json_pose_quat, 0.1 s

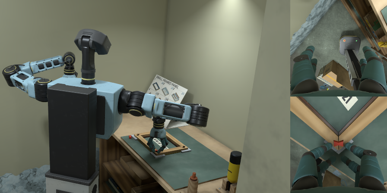R 319 -290 53, 1 -1 -100, -4 -100 1, 29, tips 19 -23 130, 19 23 131, -19 13 128, -19 -14 128. L 333 240 280, 0 0 -100, 0 -100 0, 112, tips 19 66 131, 19 -66 131, -19 -66 131, -19 66 131. Base. Camera -1313 -617 886, 92 23 -30, 26 -96 6
{"right": {"position": [0.319, -0.290, 0.053], "rotation": [0.004, 1.000, -0.019, 0.004], "gripper": 0.029, "thumb": [0.019, -0.023, 0.130], "index": [0.019, 0.023, 0.131], "middle": [-0.019, 0.013, 0.128], "ring": [-0.019, -0.014, 0.128]}, "left": {"position": [0.333, 0.240, 0.280], "rotation": [0.001, -1.000, 0.000, 0.001], "gripper": 0.112, "thumb": [0.019, 0.066, 0.131], "index": [0.019, -0.066, 0.131], "middle": [-0.019, -0.066, 0.131], "ring": [-0.019, 0.066, 0.131]}, "base": [0.000, 0.000, 0.000]}

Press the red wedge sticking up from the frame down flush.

{"right": {"position": [0.319, -0.291, 0.062], "rotation": [0.000, 1.000, -0.019, 0.002], "gripper": 0.030, "thumb": [0.019, -0.023, 0.131], "index": [0.019, 0.024, 0.131], "middle": [-0.019, 0.021, 0.130], "ring": [-0.019, -0.021, 0.130]}, "left": {"rotation": [0.000, -1.000, 0.000, 0.002]}}
